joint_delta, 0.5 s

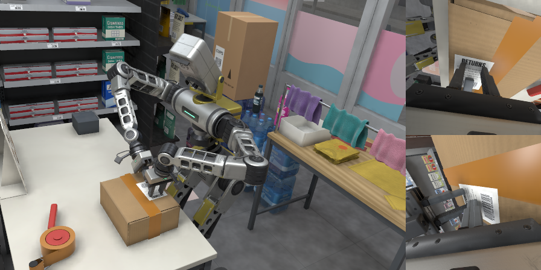R joints 117 6 -131 105 -124 -5 -37, 385 147 119, 6 79 -61, -4 -61 -79, 0. L joints 99 62 -97 116 -74 75 -42, 389 191 120, -2 -31 -95, 100 -7 0, 33. Torso joints 329. Base. Camera 1025 1114 956, -59 -66 -46, -78 62 12

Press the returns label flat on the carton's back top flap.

R498513495511496502494500 L497499498500497496500501
